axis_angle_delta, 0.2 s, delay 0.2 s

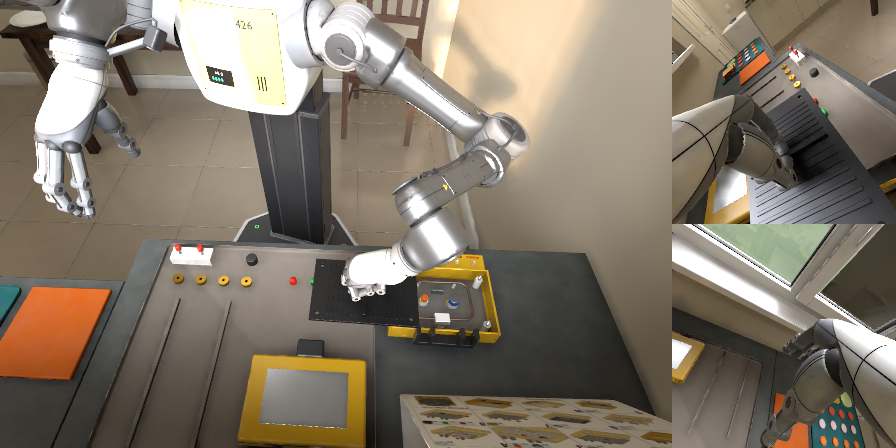R 561 38 442, 0 0 -100, 100 0 0, 104, tips 9 -10 133, 25 112 135, 7 113 135, -11 113 131. L 445 394 123, 0 -1 -100, -26 97 -1, 0, tips 18 -41 122, 19 -59 123, 7 -48 67, -11 -47 60. Base. Camera 856 467 836, -61 -20 -77, -30 95 0

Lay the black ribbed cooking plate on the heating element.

right position: 0.0 0.0 0.0
left position: -3.2 7.1 0.0; rotation: 0.51 0.85 -0.11 0.4; thumb: 0.2 -2.1 -1.0; index: 0.4 1.9 -1.1; middle: 0.0 0.0 0.0; ring: 0.0 0.0 0.0
base: 0.0 0.0 0.0
